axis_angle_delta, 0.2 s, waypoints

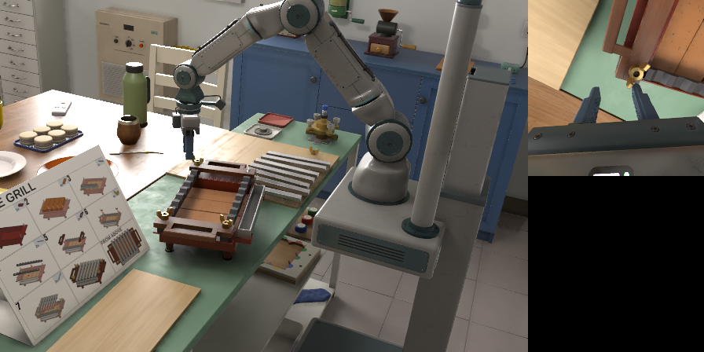R 592 94 143, 0 0 -100, -60 80 0, 44. Base. Camera -163 1429 802, 33 -84 -43, -92 -39 7

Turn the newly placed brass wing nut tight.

position: -1.0 -2.8 0.0; rotation: 0.00 0.00 -1.00 5.5; gripper: 4.4
base: 0.0 0.0 0.0
